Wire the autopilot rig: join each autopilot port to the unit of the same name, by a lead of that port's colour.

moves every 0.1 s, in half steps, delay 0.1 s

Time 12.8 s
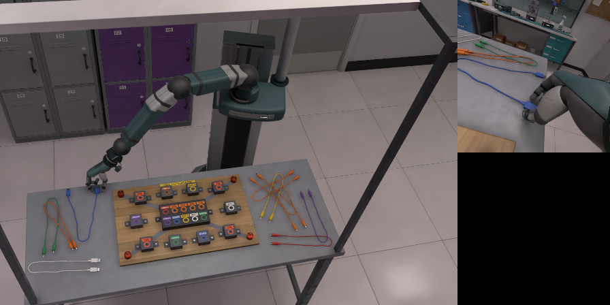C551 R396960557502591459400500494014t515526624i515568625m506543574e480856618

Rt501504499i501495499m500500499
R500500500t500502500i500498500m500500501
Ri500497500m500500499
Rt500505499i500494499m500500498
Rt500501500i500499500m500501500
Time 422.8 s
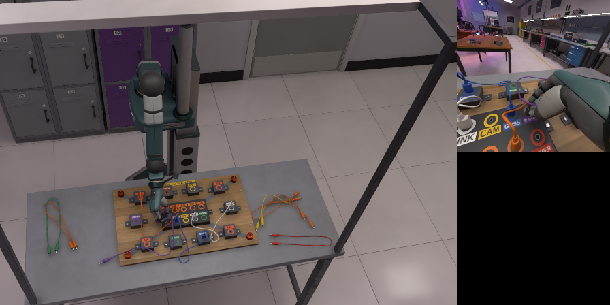C551 R476948518549581469457492410003t516534624i516559626m507544574e455826588

Rt499495500i499505500
Rt500492500i500508500
Rt500493500
hold
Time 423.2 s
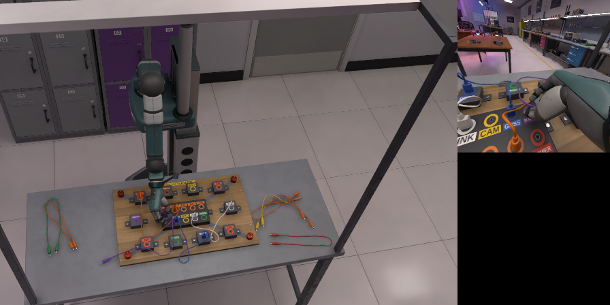C551 R476948518549581469457492410010t515529624i515564625m507544574e455826589

hold
hold
hold
hold
R496492511t500489500i499510500
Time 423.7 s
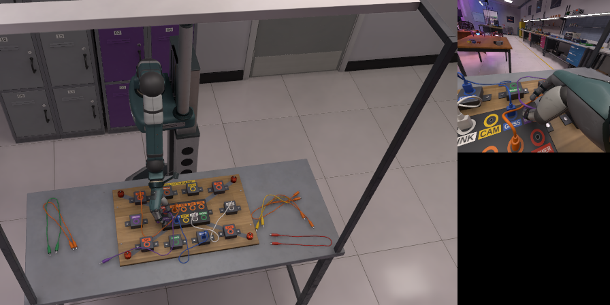C551 R476948518549581469457492410014t515527624i516567626m507544574e455826589

R491482523t500483500i499517500
R489478526505496507500
R491480523511490516500
R497482512517484522500
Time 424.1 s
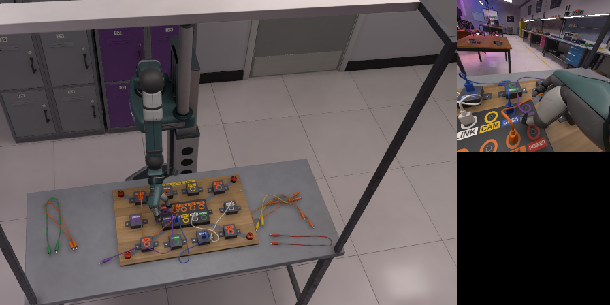C551 R474945521548583470458492410034t515513624i515581626m506544574e455822591

R500486504521480524500
R503488499521478524500t500499500
R503488499519478523500
R502490501519476523500
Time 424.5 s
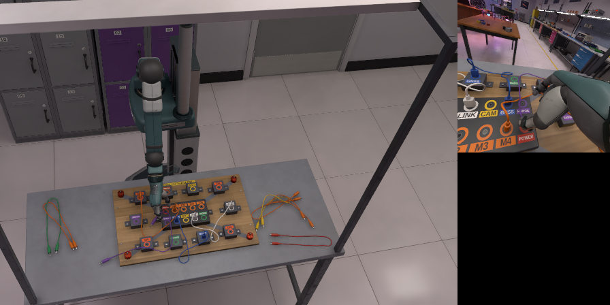C551 R474942524536592487471498404039t515510624i515584626m506544574e454816596

R503490499520476521500
R503490499520476521500
R502490501521474519500
R502490501519474518500
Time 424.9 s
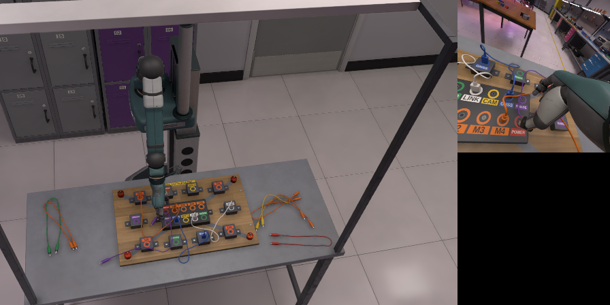C551 R474941524521598506487509401040t515509624i515584626m506544574e454814598

R502492501519476516500
R502494501515482511500
R502496501509488508500
hold
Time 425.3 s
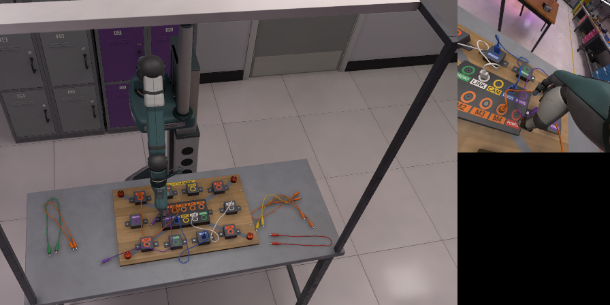C551 R473939525508597521502521402040t515509624i515584626m506544574e455814598

hold
R500500500500500500500
hold
R500496500500498500500
R501478498506490506500
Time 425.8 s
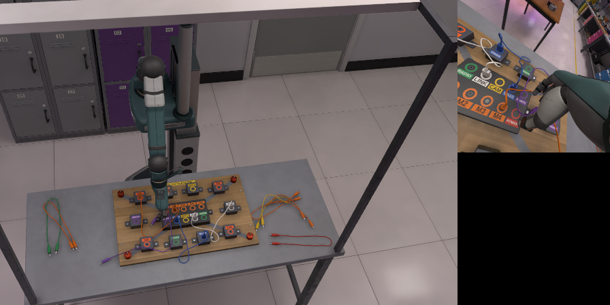C551 R473939525506597523505523403040t515509624i515584626m506544574e455814598

R502458497511482509500
R504448498515480511500
R504450498516480509500
R503468499510486506500
